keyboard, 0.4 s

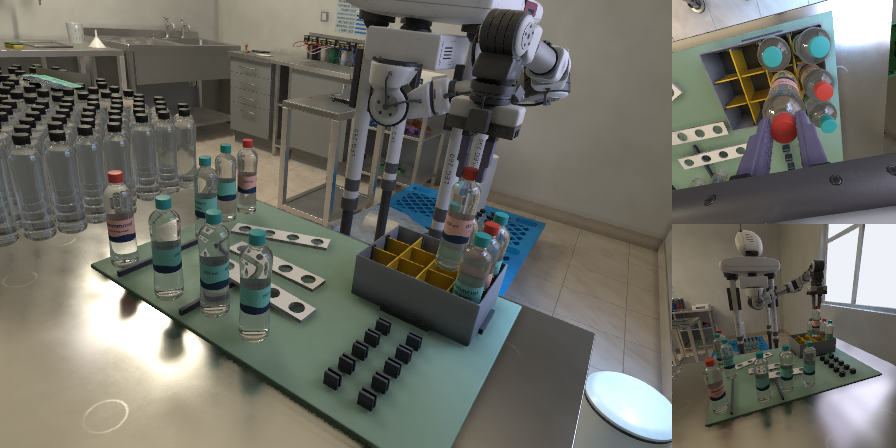R 260 225 730, 0 100 0, 83 0 -55, 25. Base. Camera 513, 5 43 90, 99 -11 0

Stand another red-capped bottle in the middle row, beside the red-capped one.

> f37 x24
